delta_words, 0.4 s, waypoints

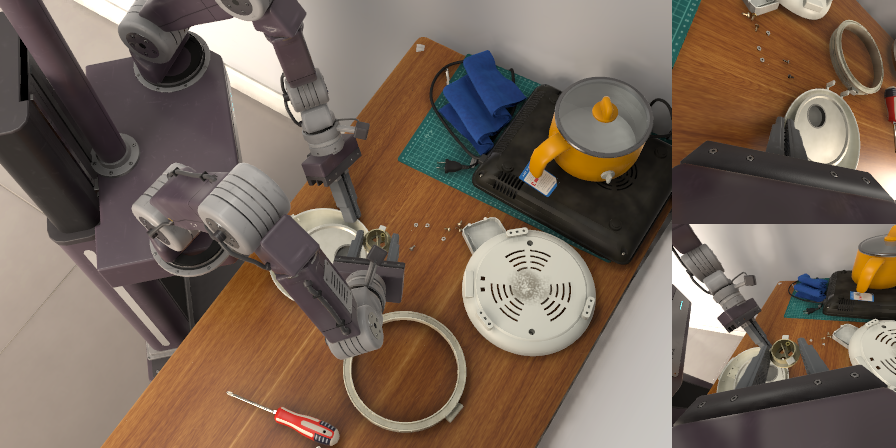R -28 1253 585, 12 58 81, 99 0 -15, 48. L -79 1389 708, 24 81 -53, -54 -34 -77, 4. Camera 2165, -7 89 44, 100 8 0

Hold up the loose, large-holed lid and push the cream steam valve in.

R right 3 up 2 away 25 close 4 L right 10 up 48 away 8 cw 2 close 4
